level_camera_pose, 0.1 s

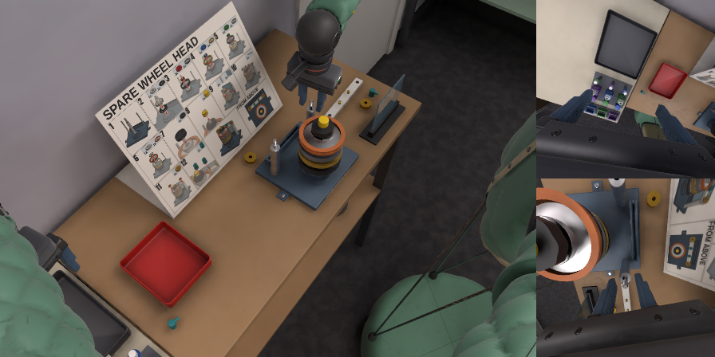R 91 909 784, 0 100 0, -88 0 47, 32. L -332 718 252, 0 100 0, 47 0 88, 110. Camera 1903, -1 84 54, 100 1 0
R523727446500600500412500547032 L417679313500600500547500588110

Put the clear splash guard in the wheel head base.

R523716446500600500412500547032
